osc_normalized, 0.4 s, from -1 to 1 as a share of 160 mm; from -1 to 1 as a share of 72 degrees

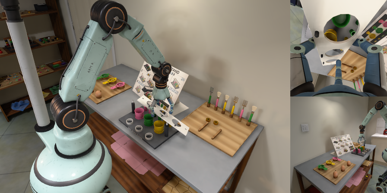R 427 -79 960, 1 0 -100, 100 -3 1, 91, tips 0 -60 147, 39 23 146, -48 27 151. Base. Camera -199 -613 1596, 58 60 -55, 71 -70 -2

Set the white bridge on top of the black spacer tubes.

[-0.084, 0.408, -0.041, 0.000, 0.000, 0.000, 0.02, 0.000, 0.000, 0.000, -0.001, 0.006, 0.006, 0.000, 0.000, 0.000, 0.000, 0.000, 0.000]
